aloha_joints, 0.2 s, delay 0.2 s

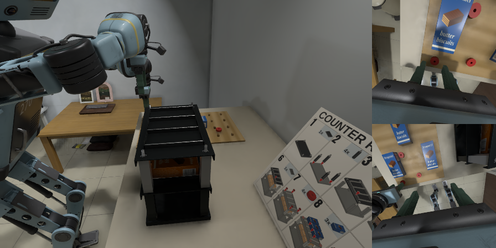R joints 125 19 -83 85 99 -101 77, 517 -66 1071, -1 0 -100, -16 -99 0, 81. L joints 103 30 -81 92 79 -93 52, 531 138 894, 0 0 -100, -16 -99 0, 41. Torso joints 421. Base. Camera 496 -814 1307, 21 85 -48, 97 -25 -2
[1.791, 0.521, -1.418, 1.606, 1.382, -1.624, 0.901, 0.37, 2.188, 0.333, -1.446, 1.491, 1.735, -1.769, 1.350, 0.73, 0.421, 0.000, 0.000, 0.000]

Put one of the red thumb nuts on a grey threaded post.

[1.769, 0.522, -1.426, 1.607, 1.363, -1.605, 0.902, 0.37, 2.188, 0.332, -1.446, 1.489, 1.735, -1.769, 1.349, 0.73, 0.421, 0.000, 0.000, 0.000]
